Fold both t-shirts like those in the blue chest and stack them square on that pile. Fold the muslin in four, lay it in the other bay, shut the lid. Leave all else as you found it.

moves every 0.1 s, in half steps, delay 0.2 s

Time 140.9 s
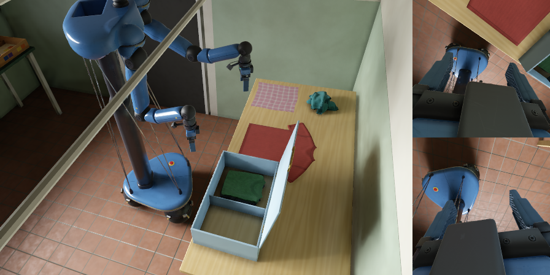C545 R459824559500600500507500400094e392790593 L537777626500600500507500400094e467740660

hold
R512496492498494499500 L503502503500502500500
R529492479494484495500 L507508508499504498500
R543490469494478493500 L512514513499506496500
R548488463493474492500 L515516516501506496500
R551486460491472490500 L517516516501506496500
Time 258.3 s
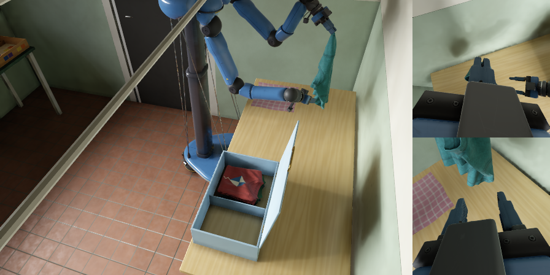C545 R632801618565555553564499423055e524775624 L656713644560564452429516431002e589745697

R539514534510522485500
R541514532511522486500
R542514529509516489500
R541516527506510492500
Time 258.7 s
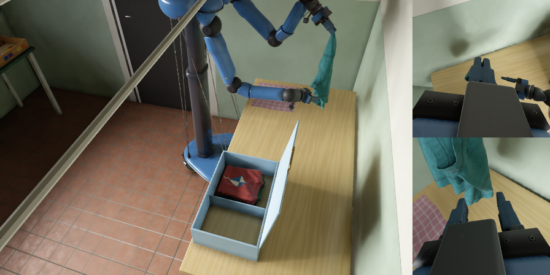C545 R642804626578543545551499414052e522777629 L656713644560564452429516431002e589745697

R542516523
R540518522
R538516516
R531514514
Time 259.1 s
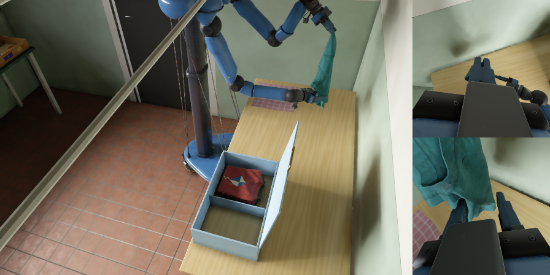C545 R651808632583537541545500411052e526776631 L656713644560564452429516431002e589745697

R517506508
R505500503
hold
hold
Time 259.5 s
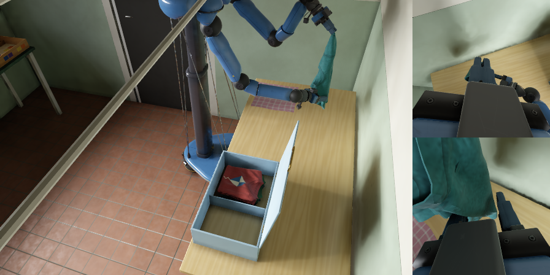C545 R657810634583538541545500411052e532773630 L656713644560564452429515431002e589745697

hold
hold
hold
hold
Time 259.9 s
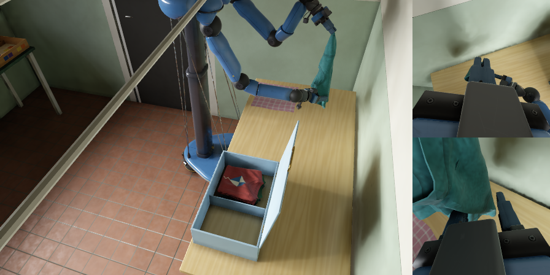C545 R657810634583538541545500411052e532773630 L656713644560564452429516431002e589745697

hold
hold
hold
hold
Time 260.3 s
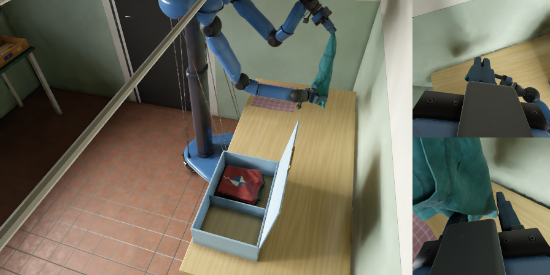C545 R657810634583538541545500411052e532773630 L656713644560564452429515431002e589745697

hold
hold
hold
hold
hold
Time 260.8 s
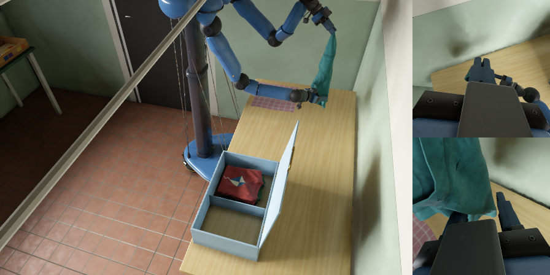C545 R657810634583538541545500411052e532773630 L656713644560564452429515431002e589745697

hold
R500500500500500500487
hold
hold
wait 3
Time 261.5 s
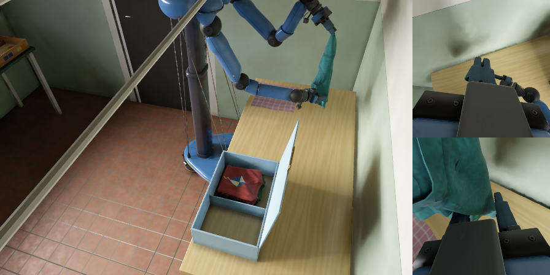C545 R657810634583538541545500411039e532773630 L656713644560564452429515431002e589745697

hold
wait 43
R498498501500500500490
R498498501500500500490
R500500500500500500490
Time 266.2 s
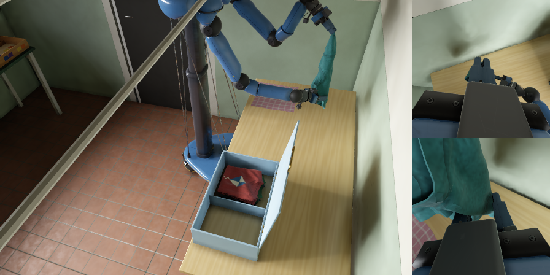C545 R657810634583538541545500411039e532773630 L656713644560564452429515431002e589745697

R500500500500500500494
hold
hold
hold
